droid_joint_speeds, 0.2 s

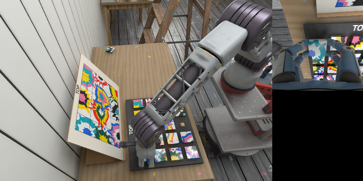R joints -32 46 82 0 52 122, 849 345 60, 0 1 -100, 0 -100 -1, 45, tips 19 -31 146, 18 30 146, -18 30 146, -18 -31 146. Torso joints 386. Camera 896 555 746, -5 -62 -78, -100 9 -1

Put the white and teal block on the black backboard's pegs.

[0.00, 0.09, 0.02, 0.00, -0.11, 0.00, 0.76, 0.000, 0.000, 0.000, 0.000, 0.000, 0.000, 0.000, 0.000, 0.000, 0.000, 0.000, 0.000, 0.000]
